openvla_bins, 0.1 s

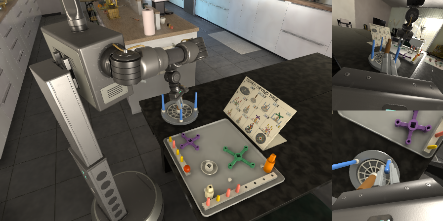R 93 -26 1291, 27 82 51, -50 57 -65, 12. L -148 -212 1470, 88 26 -39, -47 59 -66, 0. Base. Camera 1753, -5 -77 -64

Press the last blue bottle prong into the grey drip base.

128 128 128 128 128 128 88 128 128 128 128 128 128 1 128 128 128
